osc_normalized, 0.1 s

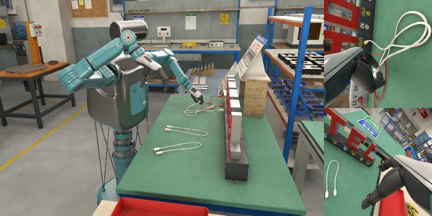R 416 -355 371, 0 0 -100, 100 0 0, 96, tips 15 -12 123, 21 106 124, 4 106 125. L 416 403 38, 19 43 -88, -90 43 1, 2, tips 18 -35 106, 20 -59 108, 7 -45 62. Base. Camera 891 -1338 675, -38 86 -35, 92 40 -3

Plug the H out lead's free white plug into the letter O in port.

[0.000, 0.000, 0.000, 0.000, 0.000, 0.000, -1.00, 0.000, 0.000, 0.000, 0.000, 0.000, 0.000, 0.000, 0.000, 0.000, 0.083, -0.113, 0.006, -0.006, 0.010, -0.139, 1.00, 0.000, 0.000, 0.000, 0.000, 0.000, 0.000, 0.000, 0.000, 0.000, 0.000, 0.000, 0.000]
